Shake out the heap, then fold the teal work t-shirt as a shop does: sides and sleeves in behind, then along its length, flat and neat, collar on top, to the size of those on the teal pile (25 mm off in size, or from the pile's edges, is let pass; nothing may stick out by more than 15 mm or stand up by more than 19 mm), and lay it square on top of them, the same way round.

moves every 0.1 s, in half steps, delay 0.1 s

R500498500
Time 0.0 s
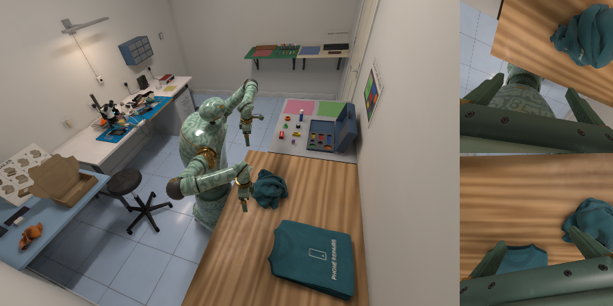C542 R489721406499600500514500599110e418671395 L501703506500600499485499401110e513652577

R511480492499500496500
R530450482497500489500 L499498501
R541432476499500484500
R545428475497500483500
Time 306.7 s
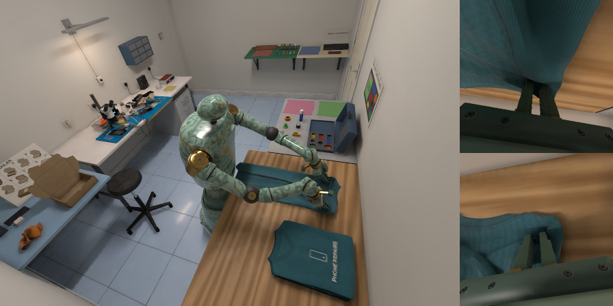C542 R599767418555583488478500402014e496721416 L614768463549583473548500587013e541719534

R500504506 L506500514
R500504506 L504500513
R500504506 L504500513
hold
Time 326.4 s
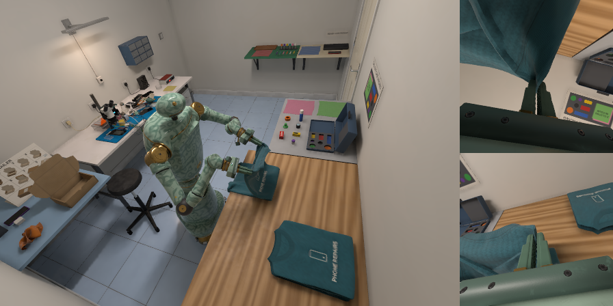C542 R498717451593534484481507402005e401737415 L519717505580534450551507586005e473731598

R460540514499496496500 L459538515497504497500
R460538517499496496500 L460536514497502497500
R460538517499498496500 L462538515499502496500
R463534514497498497500 L465536515499504496500
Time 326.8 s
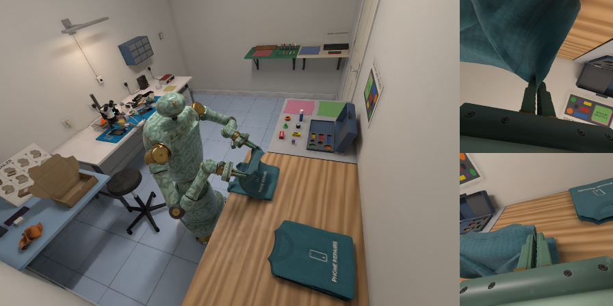C542 R489726454594530486483508402005e390741414 L510726509580531448553507585005e467736606

R477520511499498499500 L476522510
hold
hold
hold
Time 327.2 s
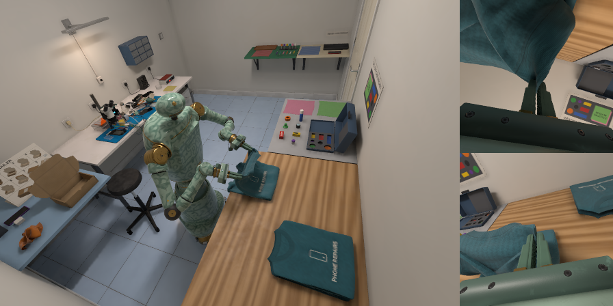C542 R485730456595529487484507402005e386742414 L506730510579530447554507584005e464736608

hold
R499500499
hold
hold
hold
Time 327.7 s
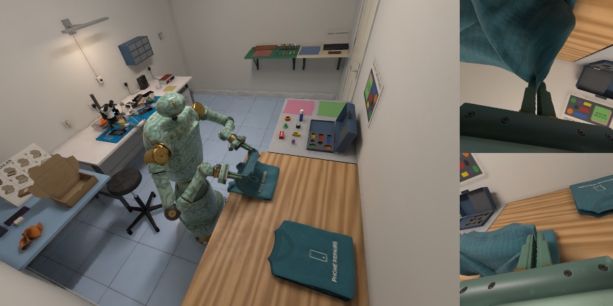C542 R485730456595529487484507402005e386742414 L506730510579530447554507584005e464736608

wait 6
R486514506499500493500 L486514506494500494500
R472530511497498486500 L472530511490500487500
R465534513497498483500 L465534513490500484500
R466534511497500483500 L466532511490500487500
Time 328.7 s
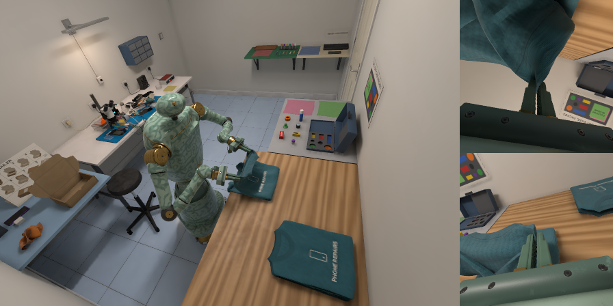C542 R481735457597521487485507401005e378743414 L501735512581521445555507584005e458739613

R466536511497500483500 L467534513490500487500
R467534513497498483500 L469532514490500484500
R473524510496500482500 L476526510489500483500
R483516506496502479500 L483518506487500482500
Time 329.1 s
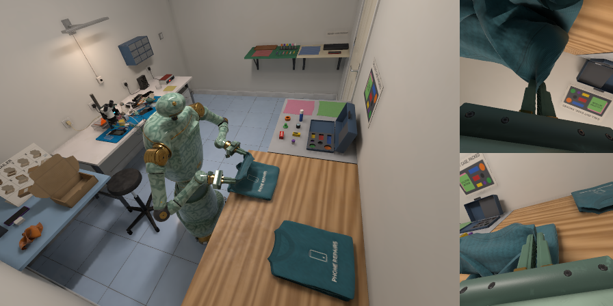C542 R474742460599507487486507401005e367745416 L495742515583507444555507583005e450742618

R487516504496502479500 L486514506487498482500
R486516506496500479500 L486514506487498482500
R486512506496500476500 L486512506487498482500
R486512506496502476500 L486512506487498482500
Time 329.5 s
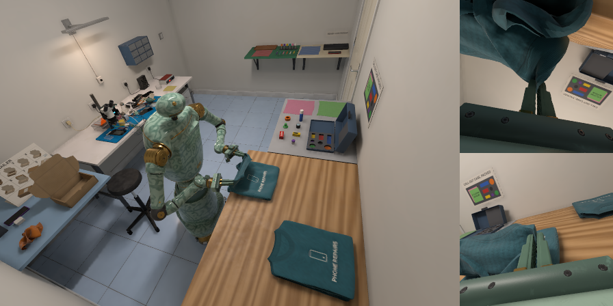C542 R471745461599490486487507401005e363747419 L492745516583490445556508583005e445745618

R486514506496502479500 L486514506489498480500
R484514504496502479500 L486514506487498479500
R486512503497502477500 L487510504486498480500
R489510503496504476500 L487510504487496482500
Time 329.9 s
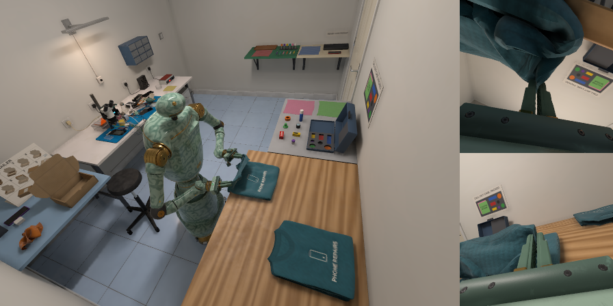C542 R468749462595473485486507401005e361749423 L489748517581472448556507583005e441748616

R490510504496504476500 L489510506487496482500
R489510506496504476500 L489510506486496480500
R489510503496504476500 L490510504486496480500
R489508503499502479500 L490508504487496482500
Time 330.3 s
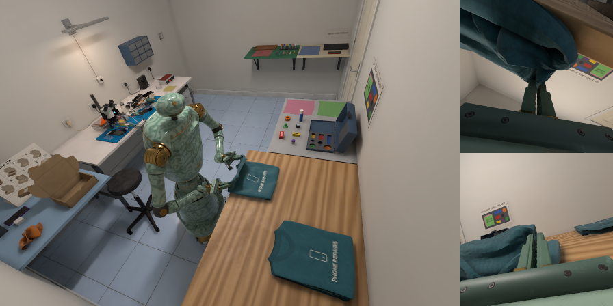C542 R465751463588455483485507401005e363753428 L486751518577455454554508584005e438752611

R493504501499500487500 L493504501493498487500
R497502500 L497500500
hold
hold
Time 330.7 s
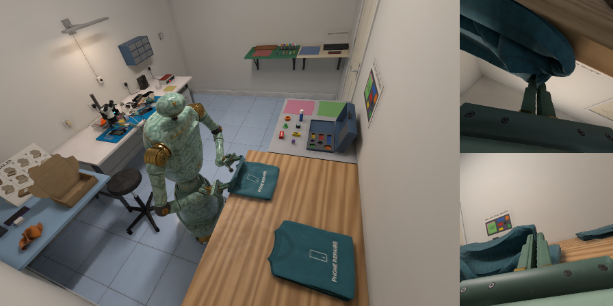C542 R464752463585450484485507401005e363754429 L485751518575450456554507584005e437753609

hold
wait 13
R496502501497504492500 L497502503496498493500
R494504503496508484500 L493504504494494486500
R493506501496508482500 L493506504493492484500
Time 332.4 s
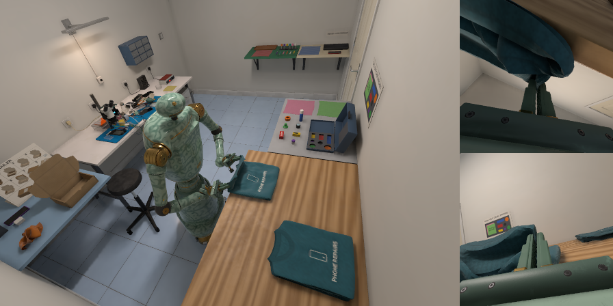C542 R464752464582445482483506402005e365755432 L485752519573445459553506585005e437754607

R493504501496508482500 L493504504493492484500
R492504503494508483500 L493504504492494483500
R492506503496508484500 L494506506492494483500
R493506501496508484500 L494506503493492484500
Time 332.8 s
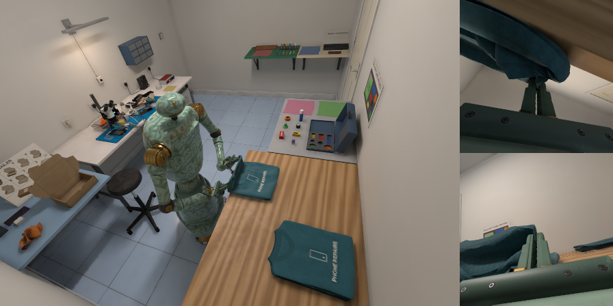C542 R462753464572434480478505403005e367758438 L483753520567434466549505587005e435756602

R493506501494508483500 L493506501492492486500
R494508500496508482500 L494506503490492484500
R494508500497506483500 L494506503492492483500
R493506501494508483500 L494506503493492484500
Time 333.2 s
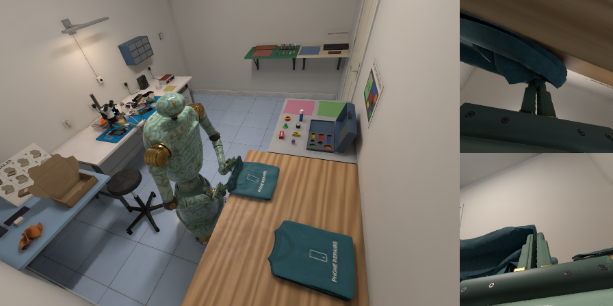C542 R461755464562424479473505404005e372760444 L482755520560424474545505589005e432759594

R494506500496508484500 L496506501492494486500
R497504500499504490500 L499504501494496491500
hold
R499498501
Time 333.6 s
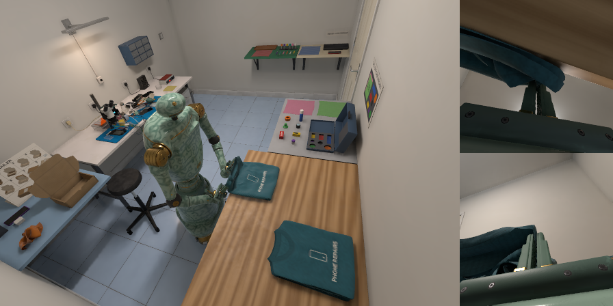C542 R460756465555419478471506405005e375761448 L481756520555420479542505591005e432760589

hold
hold
hold
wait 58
R494506500499500496500 L494506503499500496500
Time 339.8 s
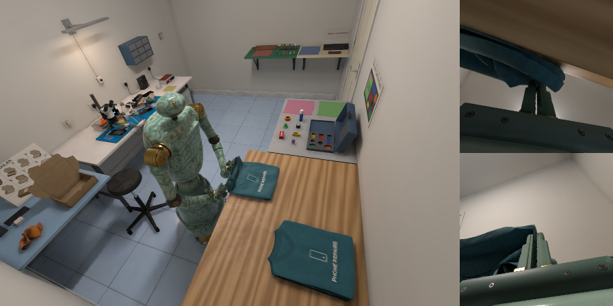C542 R460756465555419478471506405005e375761448 L481756520556420479542505591005e432760589

R487514501496500493510 L489512506497500492510
R490510501497500494505 L491510506497500494504
R493504501 L496504504499500499508
R494502500500500500504 L497502503
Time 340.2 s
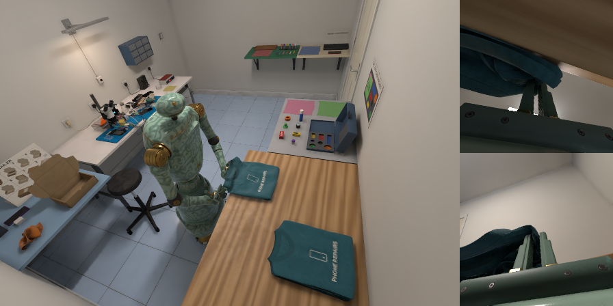C542 R458758465552417480471505404010e375761450 L480758521552417480542505590018e430761587

R496502499500500500516 L497502503500498500508
R497500500 L496502501
R496502501 L494504503500500500500
R484510504500498506500 L487510507501502504500
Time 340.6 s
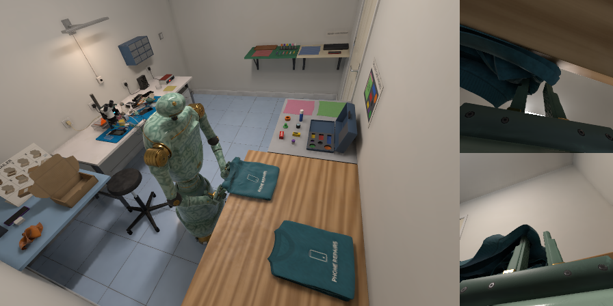C542 R457759465552417480471505404026e375761451 L479759522553417480542505591026e430761587

R475516506503498511503 L477516511504504510503
R470518507503498511500 L472518514506504511500
R472520508503496511500 L473520515504504510500
R472522508503496511500 L474520514504504510500
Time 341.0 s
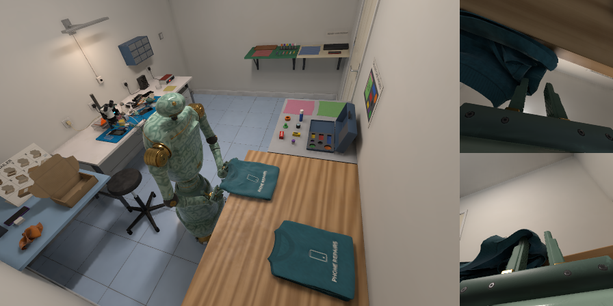C542 R452763466560422480473504404029e368761449 L474763525558422476544505590029e426761592

R472520508504496513505 L473520513506504511505
R475512508504494516500 L474512511508506514500
R476504510506492520504 L477504508511506517504
R476502510504492521500 L477502508514508520500
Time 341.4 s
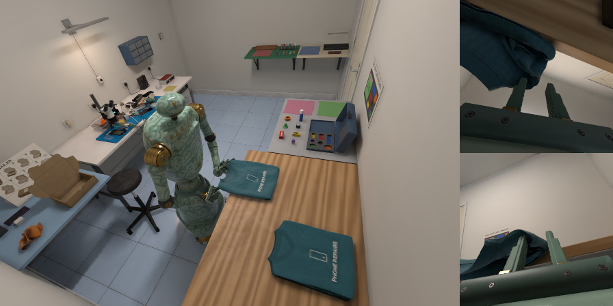C542 R446766468570431480477505403038e360759445 L468766527565431469547505588038e423759601

R476502510503492523504 L476502510513510521504e503482551
R476502510504492524500 L476502510511508520500
R477502511506492523504 L477504508511508520504
R476502510504490521500 L476504510511508520500
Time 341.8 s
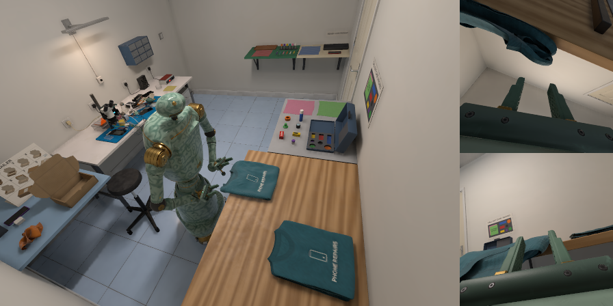C542 R441766470582446482482504402046e351755439 L463766529573445459552505585046e423755611

R476502510503490523504 L475502508513508518504
R476502510503492523500 L475502508513510518500
R477504511504492521500e480478472 L477502508510508518500
R486502506503496511500 L487502507506504511500
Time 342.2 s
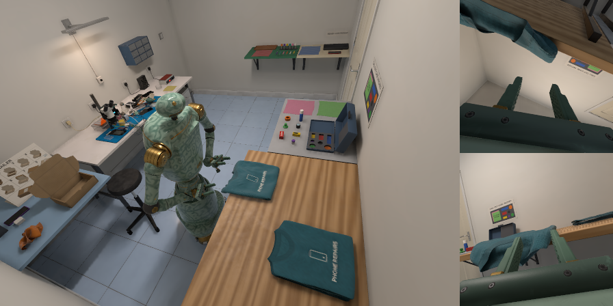C542 R435767472591461487488504401050e345750432 L458767531577461450556505582050e422751620

L496500501
R500500500500500500500
hold
R500498500
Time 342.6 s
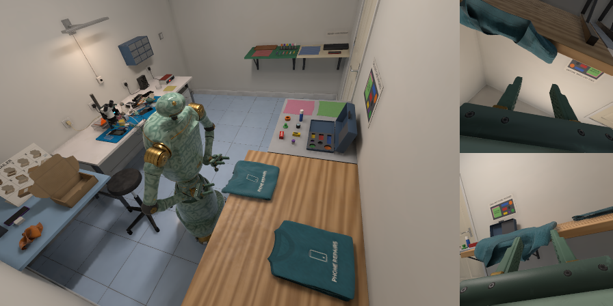C542 R435767472592463487488505401050e345750431 L457767531577462449557505582050e422750621

hold
hold
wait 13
R503502500514496500506 L500502497489504508505
R504504501528492497511 L501504496477510517511
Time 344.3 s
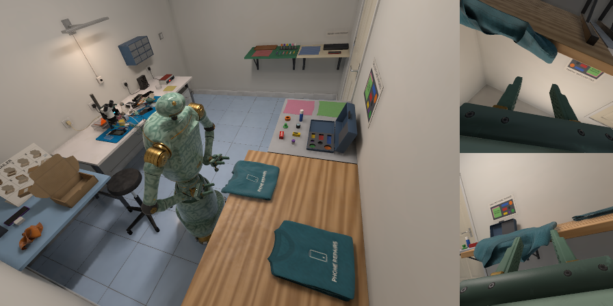C542 R435768472592463487489509401055e345750431 L458767531578462449558510581055e422750620

R506504503534490497500 L503506494474510520500
R506506503534490497506 L503506494474510520505
R506506503533490496500 L500506494474510520500
R506504503533490496505 L500506494474510520506
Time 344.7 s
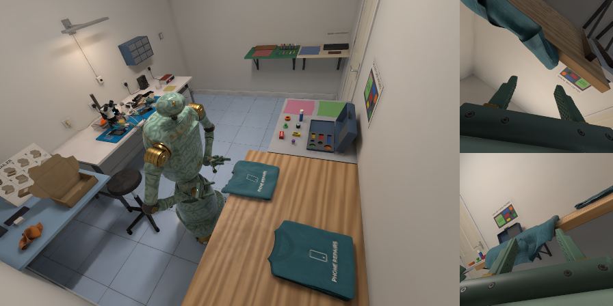C542 R437769473592464485498534406067e345751433 L458769530579464450561534572066e421751619

R504504504533492499500 L501504493474510520500
R504506504533492499506 L503504494474510520505
R506506503534490497500 L503506494474510520500
R506506503534490497505 L501506493473510521506
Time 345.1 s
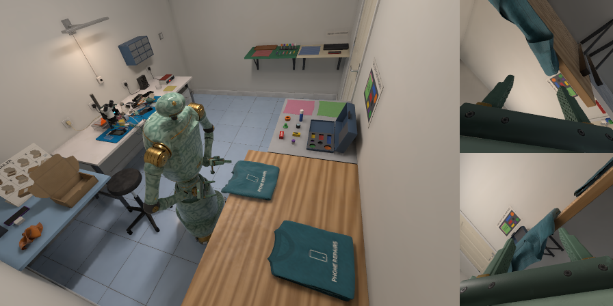C542 R438770474593466483505557418078e346752435 L459770528580466451559556558077e420752618

R506504503531490497500 L501504493474510520500
R506504503531490497506 L500504494474510520505
R507506504534490497500 L503506494474510520500
R504506504534492497505 L503506494474510520506e506504494
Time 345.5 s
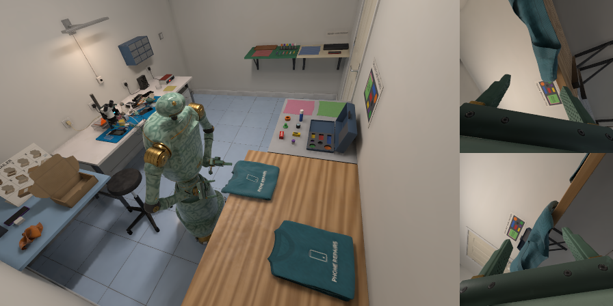C542 R439771474593469482513575435089e347752435 L459771527581469451553575540088e420753617

R504506504531492497500 L501504493473510518500
R506506503531490497505 L501504493474510520505
R506504503534490497500 L501506493474510520500
R504506504534490497506 L500506494474508520505
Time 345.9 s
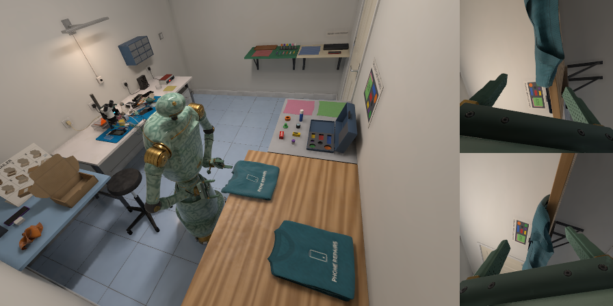C542 R440773475594471482519589458099e347753436 L459773525582471451543588519099e420753615

R506506506531490497500 L500506494474508520500
R507506504531492497505 L501504493474510520506
R506506503533492499500 L501504493474510520500
R508504503531490497500 L506504492476510518500
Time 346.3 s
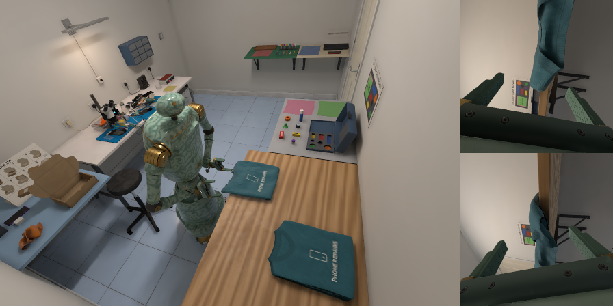C542 R442774476595474482523596482110e348754437 L460774524583474450529596498110e420754615

R525500494518494499500 L524500487484506510500
R545496483 L545496483
R554492478500500500500e535504487 L554494480
R550492479 L551494480
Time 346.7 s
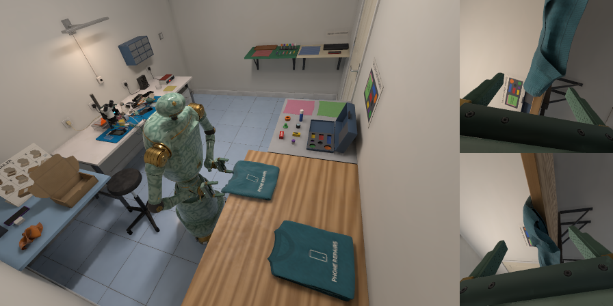C542 R450773473595475482524597491110e353754435 L468773520583474450525596491110e424755612

R530496487 L530496487
L508498497
hold
R499498501
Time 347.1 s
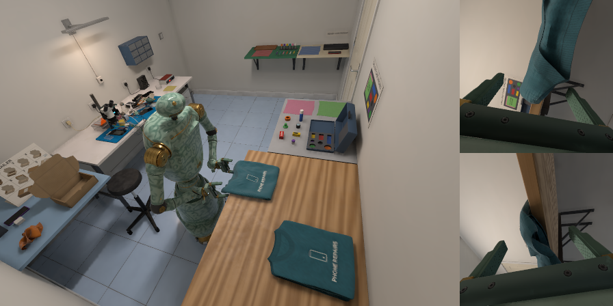C542 R454773472595475482524597491110e355755435 L472773519583474450525596491110e426755611

R500498500499500499495 L500498500500500500495
R504494499496500490500 L506494497497500492500
R508490497494500480495 L511490494493502482500
R511488497492500477500 L514488494490502479495
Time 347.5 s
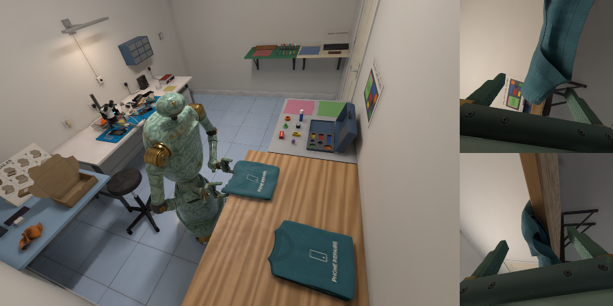C542 R455772471593467483531594488099e358756436 L473772518580467450531594488105e427755609

R510486496492500477496 L514488494490500479500
R506486497494500486500 L508488497494500486496
R503488500497500494496 L503488497499500493500
R500488500499500496500 L500486500499500496496
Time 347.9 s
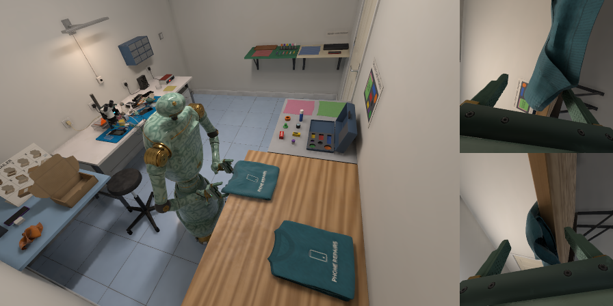C542 R457769471588456485542589484091e361757437 L476769517576456452541590484096e429756606

R501488499500500497496 L500486500
R501488499499500499500 L503488500500500497496e510496501
R501488501499500499494 L503488500e510496501
R503490500500500503500 L501490499501500504494e506498506
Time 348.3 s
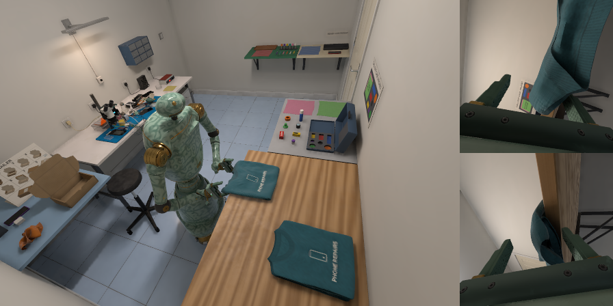C542 R457767471588454485543589483081e361756436 L476767517575455452543589484088e430756606

R503490500503500508494 L501492499503500508500
R501492499504500510500 L503492500504500510494
R501494499504500510494 L503494500503500511500
R503494500506500511500 L501494499503500511494
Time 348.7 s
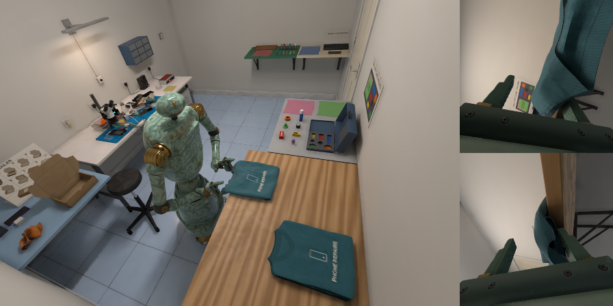C542 R458765471591461484537592486070e359755434 L477765517578462451536592486076e431755609

R503492500506500511494 L501494499506500511500
R503494500504500513500 L503494500506500511494
R504496499504500513494 L504496499506500514500
R503496497504500513500 L504496499506500514494
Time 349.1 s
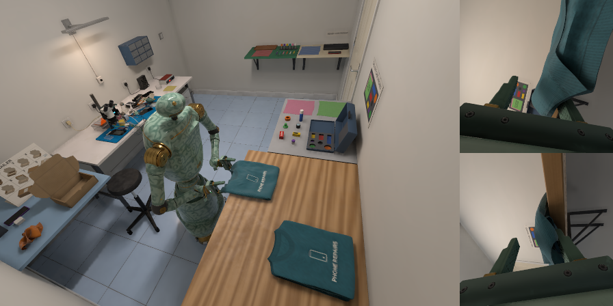C542 R459764470594471483528596490058e357754432 L477764517582472450527596490064e431753612

R501496499506500514494 L504496499506500514500
R503496500506500514500 L503496500506500514494
R503496500504500513500 L501496499504500513500
hold
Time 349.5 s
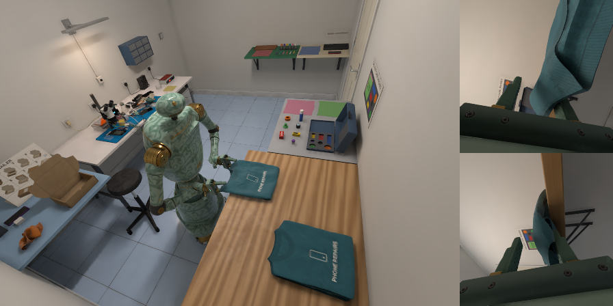C542 R459763470597482482517598493052e355753431 L478763516584482449516598493052e431752614

R500500500501500501500 L500500500501500501500
L500500500
hold
L500498500500500500497
hold
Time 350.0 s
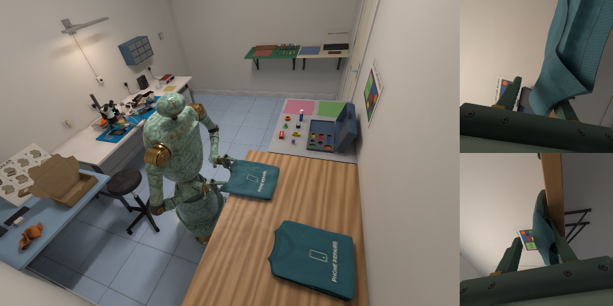C542 R460763470597483481517598494052e355753431 L478763516584484449516599494049e431752614

hold
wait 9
R500494500501500504497 L500494500500500503500
R501490499503500508500 L500490500501500507500
R501488499503500508500 L500488500503500508500
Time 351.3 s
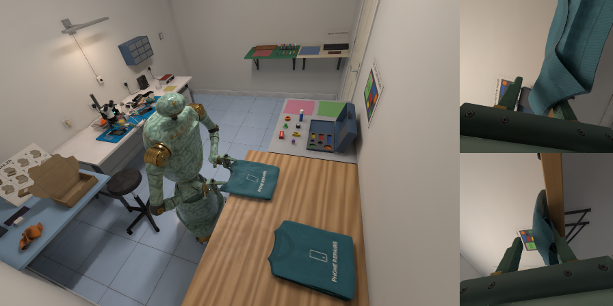C542 R460763470597485481514599495049e355753431 L478763516585485449514599494049e431752615

R503488500503500508500 L501490499504500507497
R504492499503500506500 L506494497501500504500
R508498497501500501497 L508498497500500503500
R510500496501500501500 L510498496
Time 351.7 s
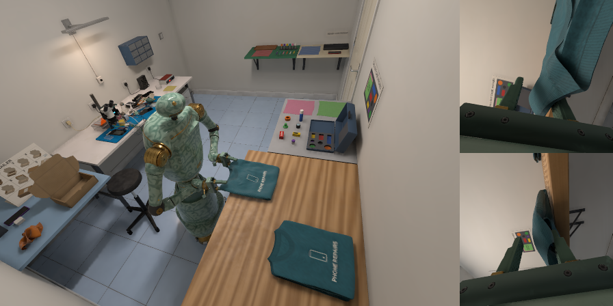C542 R460761469598490481509600497046e355752430 L479761516585490449509599496046e431752615

R510500496 L510498496501500501500
R510500496500500503500 L508500497
R510500496 L508500497500500503497
R510498496501500501500 L508500497
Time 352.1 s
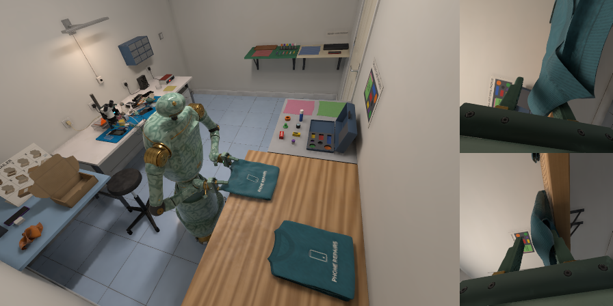C542 R463761469598492481507600497046e356753430 L481761515585491449508600497046e432752614

R510500496 L508500497501500501500
R507500499501500501500 L506500497501500501500
hold
hold
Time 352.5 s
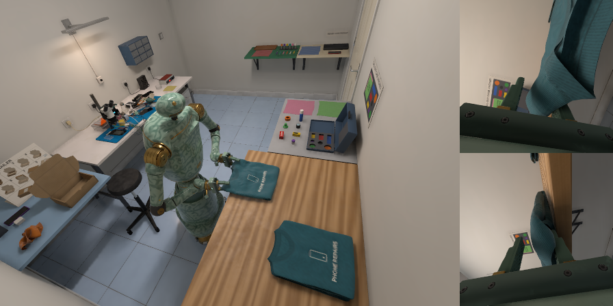C542 R465761468598493481507600498045e357753430 L483761514586493449507600497043e433752614

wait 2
R500504500500500500492 L500502500500500500494
R501508499 L500506500
R501508499499500501493 L500508500500500500494
R500508500 L500508500
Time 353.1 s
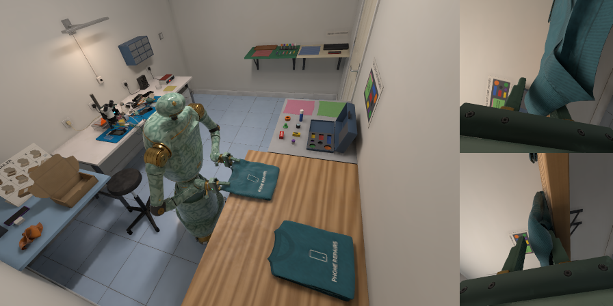C542 R465762468598493481506600498030e357753430 L483762514586493449506600497031e432752614

R499508499500500500493 L500508500500500500492
R499508499 L500508500
R500508500500500500492 L500506500500500500492
R500508500 L500506500
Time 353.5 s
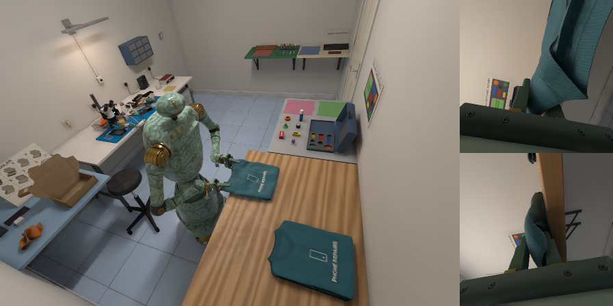C542 R465764468598493481506600498015e357753431 L483764514586493449507600497015e432752613

R500506500500500500494 L500508500500500500494
R500506500 L500508500
R500504500500500500497 L500504500500500500497
hold
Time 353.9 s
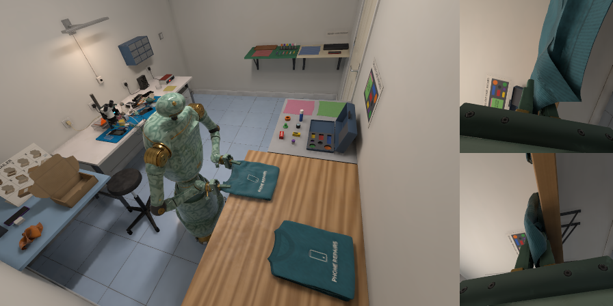C542 R465766468598493481506600498008e357753431 L483766514586493449507600497008e432753613

hold
hold
R500500500500500500497 L500498500500500500497
hold
R500500500500500500497
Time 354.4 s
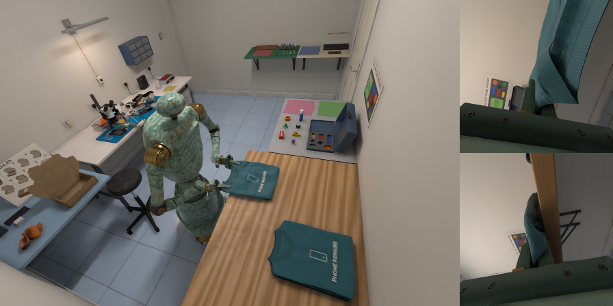C542 R465766468598493481507600498008e357753431 L483766514586493449506600497006e432753613

L500500500
L500500500500500500497
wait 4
R500502500
hold
hold
hold
R500486500503500508500e501494490 L499484501504500507500
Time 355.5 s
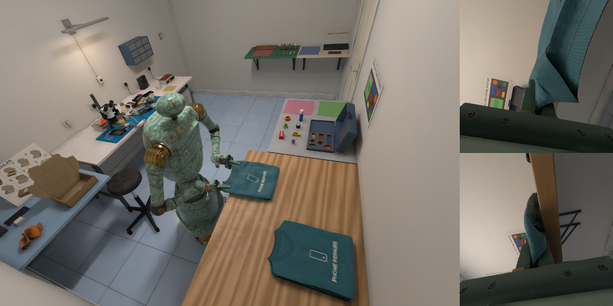C542 R465766468598493481507600498007e357753431 L483766514586493449506600497006e432753613

R499470501506500517500 L499470501508500517500
R499462501507500518500 L499464501508500520500e507492510
R497462503508500520500 L496464501507500518500e508496506
R497462503508500520500 L497464500507500518500e506498500
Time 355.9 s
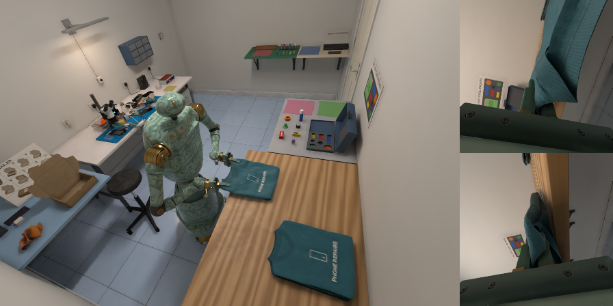C542 R465760468598506481495600502007e356752429 L483759515586506449494600502006e433751615

R496466501506500517500 L499466501507500518500
R497478500504500510500 L497478500506500511500
hold
hold
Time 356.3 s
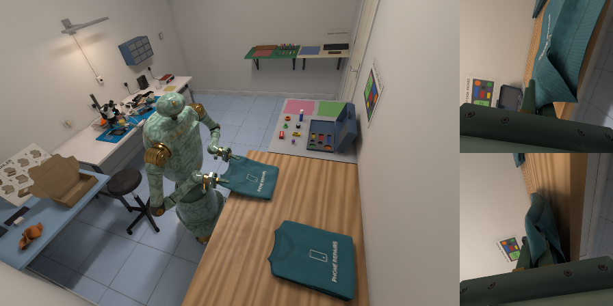C542 R464754468597517482484598506007e357752429 L482754515584518449484598507006e434751615

hold
hold
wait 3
R513476496503500508500 L511476497501500507500
R524452490506502514500 L524452493504500516500
